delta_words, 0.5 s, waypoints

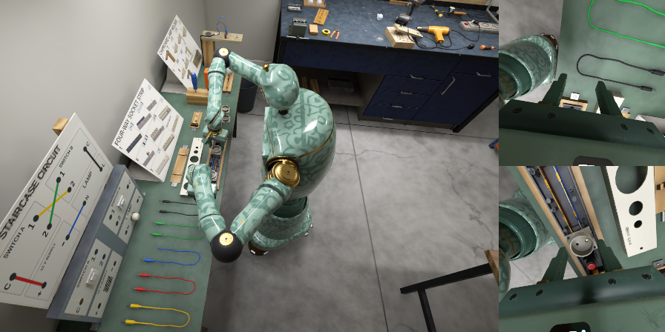R -110 1020 798, 0 100 1, -96 -1 26, 52. L -136 993 480, 0 100 0, -100 0 8, 52. Base. Camera 1085, 5 83 56, 100 -6 0

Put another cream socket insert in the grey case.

R right 7 up 9 away 63 ccw 4 open 8 L right 0 tipaway 0 B500500500
